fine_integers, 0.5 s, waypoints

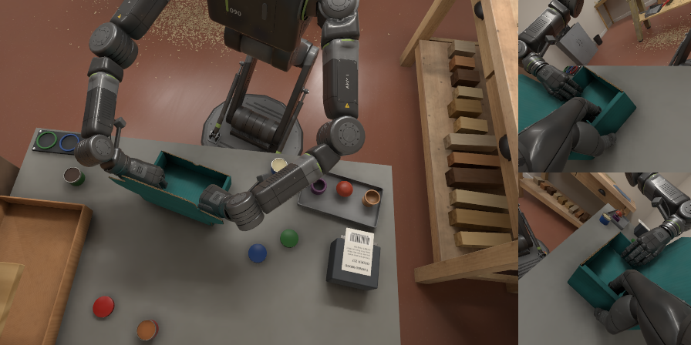R 562 -60 16, 0 -1 -100, -25 97 -1, 4, tips 18 33 123, 20 52 123, 5 52 123, -12 49 120, -27 52 109. L 538 144 23, 0 0 -100, 17 98 0, 10, tips 22 -35 125, 23 -62 126, 3 -58 125, -12 -54 121, -27 -56 109. Base. Camera 776 341 1009, -36 -13 -92, -44 89 4
56233,-5954,1571,-3975,31129,-161,390,1846,3292,12316,2034,5161,12344,476,5203,12257,-1223,4914,12029,-2709,5247,10860,53843,14396,2257,2749,31295,69,966,2161,-3534,12477,2318,-6247,12615,301,-5752,12481,-1244,-5423,12095,-2679,-5625,10874,0,0,0

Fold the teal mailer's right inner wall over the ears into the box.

56125,-5994,97,-4023,31128,-82,0,1746,5192,11616,1985,4278,12003,414,5276,12247,-1220,4999,12024,-2709,5310,10899,52661,11595,10456,2338,30893,-2016,2206,1556,-2799,12408,2156,-6490,12537,404,-6496,12481,-1246,-6575,12197,-2752,-6828,10877,-2,4,0
